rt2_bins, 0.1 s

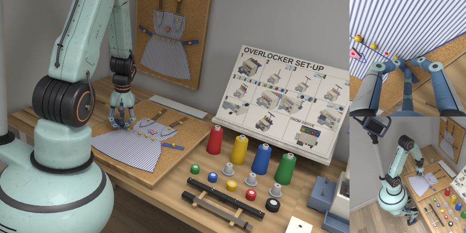R 306 81 23, -1 0 -100, -11 99 0, 18, tips 0 -17 147, 15 8 147, -15 9 147. Base. Camera -525 -574 668, 78 40 -49, 50 -86 9

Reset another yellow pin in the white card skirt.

0 128 125 132 128 128 129 222 128 128 128 128 128 128 128 128 128 128 128 128
